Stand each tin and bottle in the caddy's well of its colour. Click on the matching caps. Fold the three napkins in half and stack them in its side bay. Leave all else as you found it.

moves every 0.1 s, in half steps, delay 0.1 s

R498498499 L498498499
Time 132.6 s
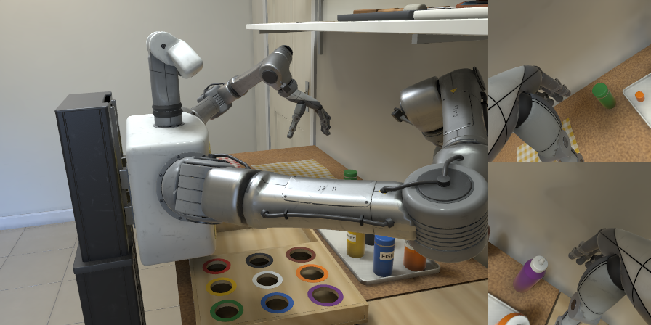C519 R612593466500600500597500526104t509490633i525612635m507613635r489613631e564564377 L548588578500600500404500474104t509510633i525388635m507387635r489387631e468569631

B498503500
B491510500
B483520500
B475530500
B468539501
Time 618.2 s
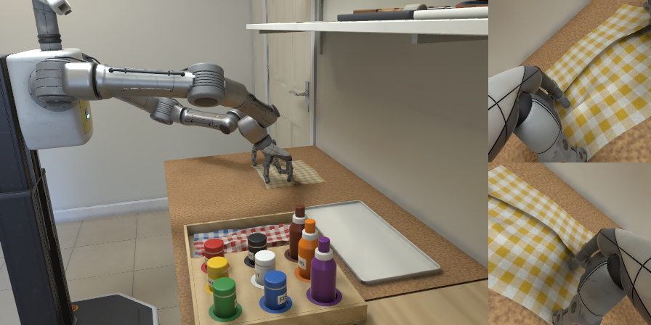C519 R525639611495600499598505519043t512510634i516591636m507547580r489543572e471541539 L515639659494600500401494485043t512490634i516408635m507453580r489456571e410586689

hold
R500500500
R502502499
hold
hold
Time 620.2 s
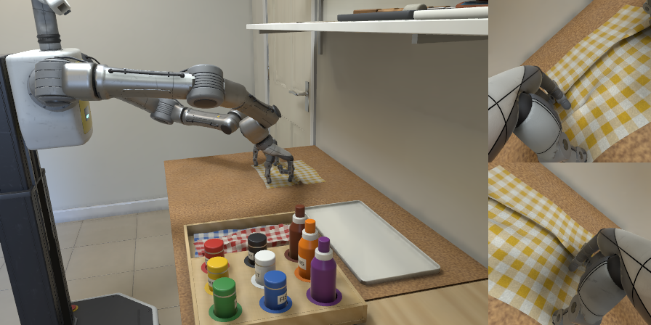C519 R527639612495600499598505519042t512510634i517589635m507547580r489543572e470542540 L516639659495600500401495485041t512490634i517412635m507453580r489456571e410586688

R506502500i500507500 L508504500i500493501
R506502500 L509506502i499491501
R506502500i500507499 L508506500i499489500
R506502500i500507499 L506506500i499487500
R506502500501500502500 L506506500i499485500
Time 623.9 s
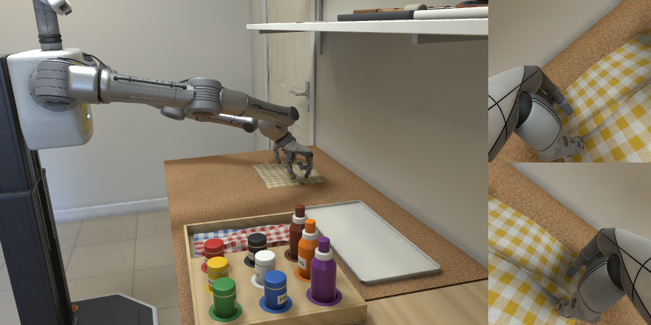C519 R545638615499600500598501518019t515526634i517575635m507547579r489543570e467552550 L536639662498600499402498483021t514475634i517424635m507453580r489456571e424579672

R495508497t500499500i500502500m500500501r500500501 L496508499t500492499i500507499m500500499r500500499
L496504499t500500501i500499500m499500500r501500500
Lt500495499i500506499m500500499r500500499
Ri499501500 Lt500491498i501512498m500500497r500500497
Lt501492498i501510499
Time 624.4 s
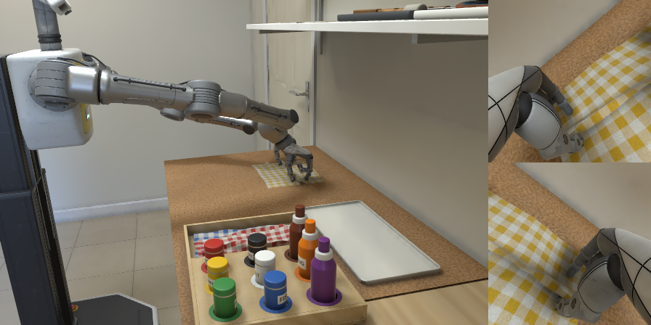C519 R545640615500600500598500518020t514525634i517576635m507547580r489543571e467553551 L536640662499600499402499483017t515472634i516424635m507453579r489456570e424579672

R496498499 Lt500496499i501508499m500500497r500500497
Ri499501501 Lt499501501i500503500m500500497r500500497
Lt499503501i500502500m500500497r500500497
Lt499503501i500501500m500500497r500499498
Ri500502500 Lm500499499
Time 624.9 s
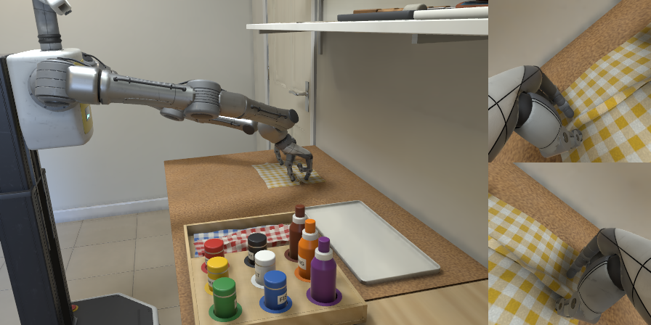C519 R545640615500600500598500518020t514525634i516576636m507547580r489543571e467553551 L536640662499600499402499483010t516467633i517429635m507453574r489456565e424579672

Lm500500501r500500501
Li500501500m500500503r500500502
Lt500501500m500500503r500500503
hold
Ri500501500 Lt500502500i500500501m500500502r500500502
Rt500506499i500494499m500500499r500500499 Lt500502501i500499501m500500502r500501502
Rt501514497i502486497m500500497r500500497 Lt500503501i500498501m500500502r500501503
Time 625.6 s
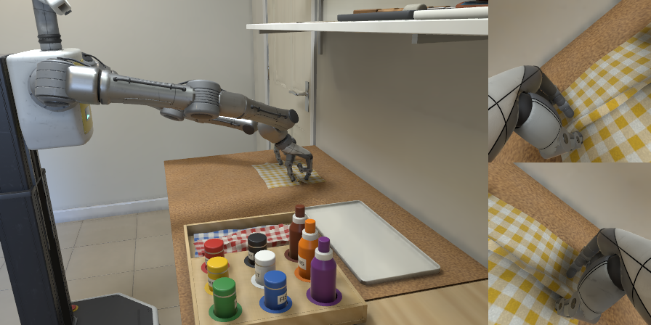C519 R545640615500600500598500518020t514525634i516576635m507547580r489543571e467553551 L536640662499600499402499483013t515470634i517429635m507453576r489456568e424579672

Rt502522494i503477493m500500496 Lm500500502
Rt501515496i502485496r500500497 Li500497500m500500502
Rt498489503i498512503m500500502r500500503 Lt500501500i499496500m500500502r500500501
Rt497483504i497518505r500500503
Rt497485504i498516504 Li499496501
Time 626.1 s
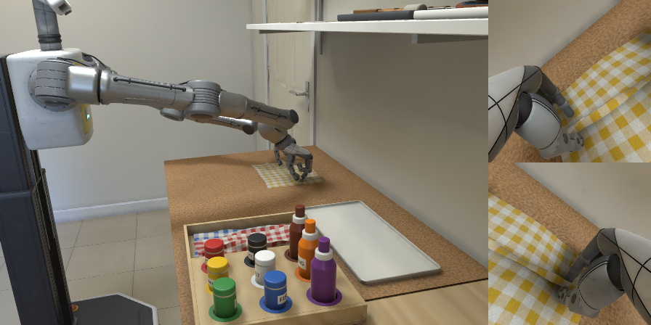C519 R545640615500600500598500518005t516536632i517566634m507547578r489543570e466553551 L536640662499600499402499483016t515472634i517428635m507453579r489457571e424579672

Rt499495501i499506501m500500502 Li499496501
Rt500501500i500502500 Lt500499500i499496501
R498498499t501504500i500499500 Li500499501
Rt501508499i501493499m500500499r500500499 Lt501491498i501506499m500500499r500500499
Rt501514497i501487497m500500497r500500497 Lt502485496i502513497m500500497r500500497
Rt501518495i502482495m500500496 Lt501485496i502514496m500500496
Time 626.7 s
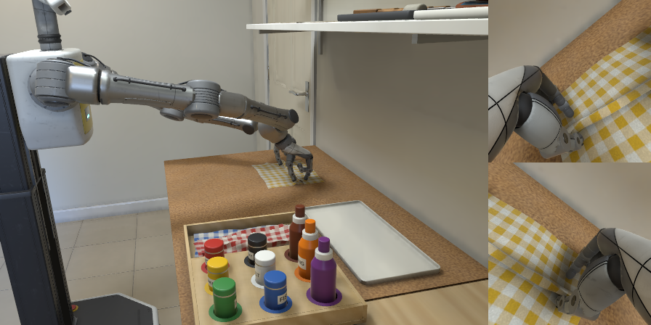C519 R545640615500600500598500518014t515530634i517573635m507547580r489544571e466553551 L536640662499600499402499483013t515470634i517428635m507453580r489457571e424579672

Rt501518494i502484494m500500496r500500497 Lt501482494i503521493r500500497
Rt500513496i502489496m500500497r500500497 Lt501485495i503517494m500500497r500500497
Rt498491503i499509503m500500504r500500503 L495496497t500490496i502510496m500500497r500500497
Rt498495502i499505502m500500503r500500503 Lt500492498i501508498m500500497r500500497
Rt499503500i500496500m500500499r500501500 Lt500490497i501510496m500500497r500499497
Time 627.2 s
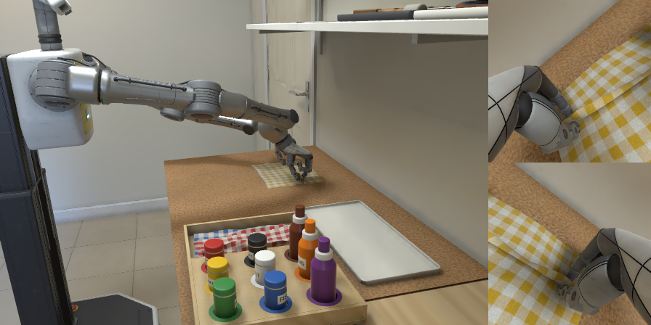C519 R545640615500600500598500518000t518543631i518560632m507547576r489543567e467553551 L536640662499600499402499483000t518456631i519441632m507453574r489457566e424579672

Rt501512496i502487496r500500497 Lt500491498i501510497m500500497r500499497
Rt501518493i503483493m500500497r500500497 Lt501483493i502518492m500500497r500499497
Rt499495502i499506502m499500504r500499504 Lt501483493m500499497
Rt500502500i500500501m500500503r500500503 Lt501483493i503516493r500499498
Rt500509497i501492498m500500499r500501499 Lt501485495i503514495m500499498
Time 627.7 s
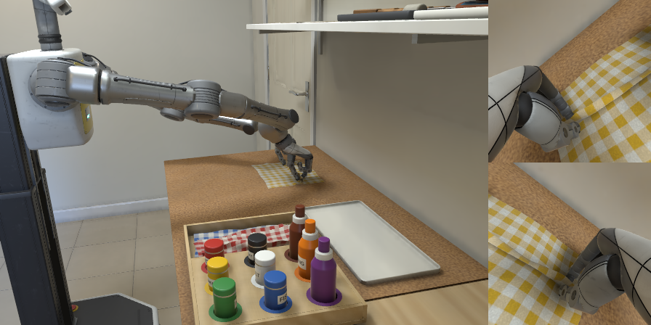C519 R545640615500600500598500518000t517543632i518559633m507547576r489543568e467553551 L536640662499600499402498483000t518456632i518441633m507453569r489455562e424579672

Rt501514495i502487495r500500497 Lt500487495i502512495m500499499r500498499
Rt499494502i499506502m500500503r500500502 Lt501489496i502511496
Rt499503499i500498499m500500503r500500503 Lt501483493i503518492
Rt501511496i502489496m500500499r500501499 Lt501481492i503519492
Rt501519493i503482493r500500497 Lt502481492
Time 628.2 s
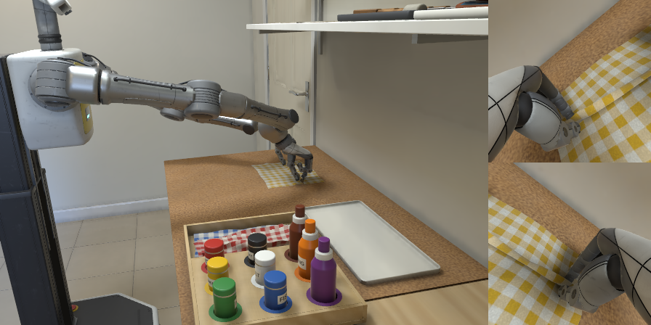C519 R545640615500600500598500518000t517542633i517561634m507547579r489544570e466553551 L536640662499600499402498483000t518456632i518441633m507451568r489453560e424579672

Rt501517493m500500496r500500497 Lt502481492i501519491
Rt502524489i504477489m500500497r500500497 Lt502476489i499523488
Rt503526487i505475487m500500497r500500497 Lt503475488i500524487
Rt503527487m500500497r500501497 Lt503474488i504525487
R496496499t503527488m500500497r500501497 Lt502474488
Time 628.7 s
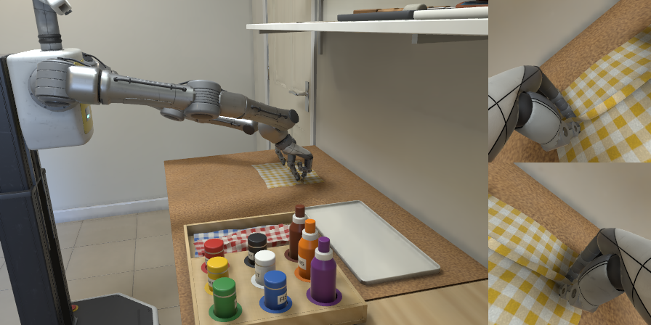C519 R545640615500600500598500518000t518544633i519559634m507547574r489544565e467553551 L536640661499600499402499483000t518456632i519442634m507451568r489453560e424579672

Rt503527488i505474487m500500497r500501497 Lt503474488
Rt503527487m500500497r500501497 Lt503474488
Rt503527487m500501497 Lt503474488
Rt503528487i505473486r500501499 Lt503474488
Rt503528487 Lt503474488
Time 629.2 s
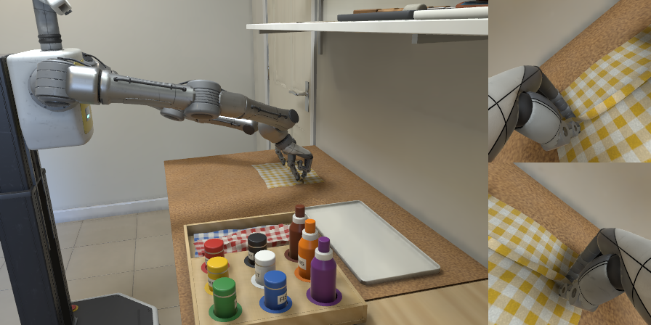C519 R545640615500600500598500518000t518544633i518559634m507548569r489546561e467553551 L536640661499600499402499483000t518456632i518442634m507451568r489453560e424579672

Rt503528487 Lt503474488
Rt503528487 Lt503474488
R493496498t503528487 Lt503474488
Rt503528487 Lt503474488
Rt503528487i505472486 Lt503474488
Rt503528486 Lt503474488
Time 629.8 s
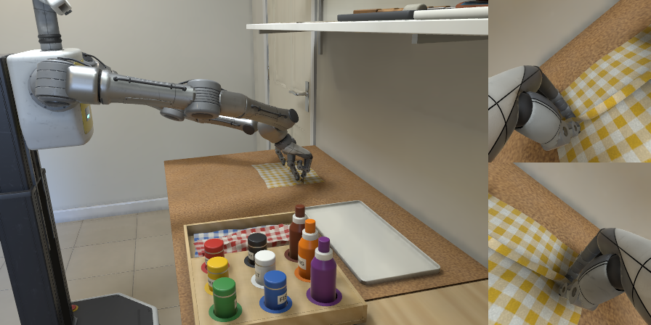C519 R545639615500600500598500518000t518544633i518559634m507548568r489546560e467552551 L536640661499600499402499483000t518456632i518442634m507451568r489453560e424579672

R496496499t503528486 Lt503474488
Rt503529486 Lt503474488
Rt503529486 Lt503474488
Rt503529486 Lt503474488
Rt503529486 Lt503474488
Rt503529486 Lt503474488
Rt503529486 Lt503474488
Rt503529486 Lt503474488
Rt503529486 Lt503474488
Rt503529486 Lt503474488
Rt503529486 Lt503474488
Rt503529486 Lt503474488
Rt503529486 Lt503474488
R496496499t503529486 L496498501t503474488
R496490499t503529486 L496494501t503474488
R495484497t503529486 L496486499t503474488
R495476497t503529486 L495476497501500498500t503474488
R495470497t503529486 L495470497t503474488
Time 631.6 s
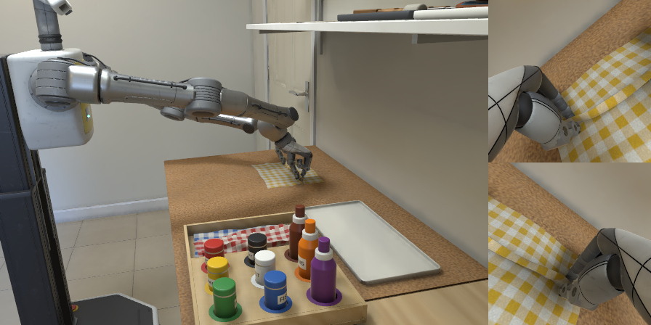C519 R545638615500600500598500518000t518544633i518559635m507548568r489546560e467551550 L536638662499600499402499482000t518456632i518441634m507451568r489453560e424579673

R493464498499500498500t503529486 L496464499t503474488
R493460498t503529486 L498458499t503474488e506480507
R495454497t503529486 L497452497501500498500t503474488e505480511
R493450498502502499500t503529486 L495450497t503474488e503480512
R493448498501500498500t503529486 L493448498501500498500t503474488
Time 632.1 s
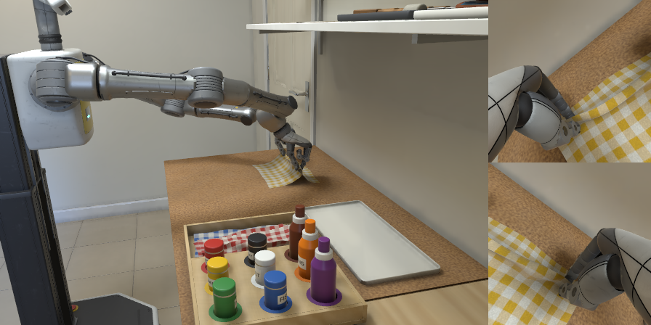C519 R544628615501600500598499518000t518544633i518559635m507548568r489546560e469544547 L536628662501600501402501482000t518456632i518441634m507451568r489453560e423576677

R493448498t503529486 L493448498499500498500t503474488i505526487
R489448497499500498500t503529486 L491448498499500498500t503474488
R484450496t503529486 L488450495501500498500t503474488
R480452496t503529486 L482452495501500498500t503473487
R475454493499502498500t503529486 L477454494t503473487
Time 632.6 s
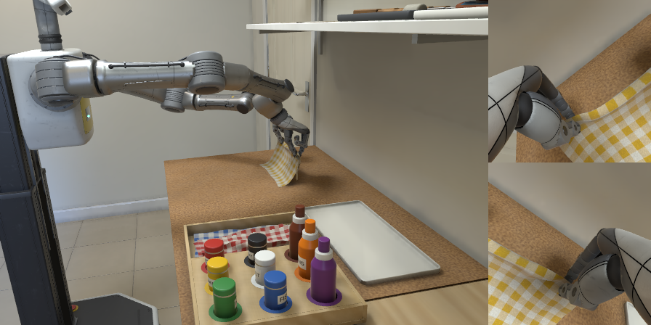C519 R542615615503600500598497518000t518544633i518559635m507548568r489546560e471533542 L534615661503600501402503482000t518456633i518441634m507451568r489453560e422573682

R471456492501502498500t503529486 L472456491499502498500t503473487
R466460491t503529486 L468460491t503473487
R461464489500502500500t503529486 L464464490499502498500t503473487i505527486
R457466490499502498500t503529486 L464468490t503473487
R457468490499502498500t503529486 L462470490500502500500t503473487e488492522
